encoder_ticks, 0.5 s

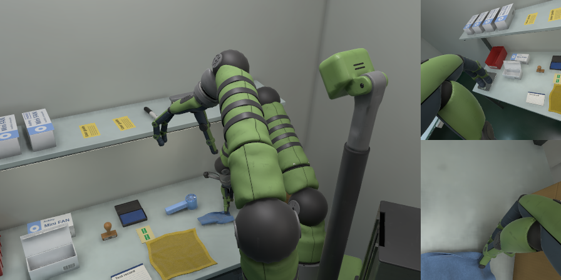R joints 41 40 -2 110 -78 30 114, 417 -571 22, -13 35 -93, 1 -94 -35, 0, tips 16 27 147, 15 43 144, 7 36 70. L joints -61 4 4 90 -42 87 60, 361 -13 708, 0 0 -100, -100 0 0, 118, tips 15 27 141, 23 -110 144, 6 -110 144. Torso joints 532. Camera 14 813 1283, 28 -80 -53, -94 -34 1
2519,2506,2029,3303,1165,2394,3348,0,16,27,147,15,43,144,7,36,70,1357,2094,2090,3068,1573,3032,2735,118,15,27,141,23,-110,144,6,-110,144,532

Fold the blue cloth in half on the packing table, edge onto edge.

2519,2506,2029,3303,1165,2393,3348,15,15,18,147,15,64,144,6,34,78,1357,2094,2090,3068,1573,3032,2735,118,15,27,141,23,-110,144,6,-110,144,532
